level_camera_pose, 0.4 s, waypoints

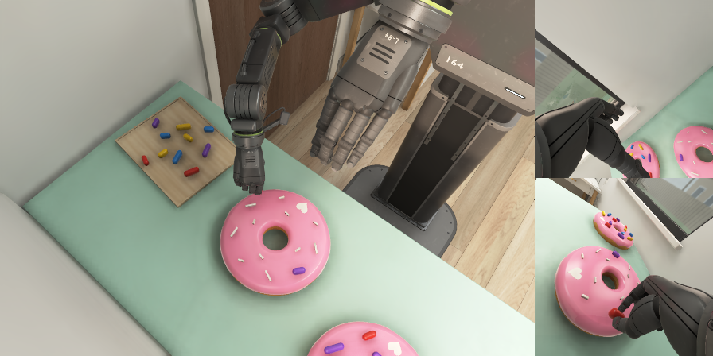R -19 786 420, -1 100 0, 7 0 -100, 3, tips 13 28 104, 14 49 105, 6 38 53, -8 34 48, -18 33 44. L 90 359 273, 0 100 0, 63 0 77, 81, tips 13 10 103, 18 -89 104, 3 -90 105, -11 -90 102, -24 -88 86. Base. Camera 1683, 1 87 49, 100 -1 0
R495696355499600500507500400003t500500500i500500500m500500500r500500500l500500500 L523590318500600500563500577081t500500500i500500500m500500500r500500500l500500500 B500500500

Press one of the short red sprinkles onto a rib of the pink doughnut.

R509699353500600500529500404000t501512496i502490496 L522590318
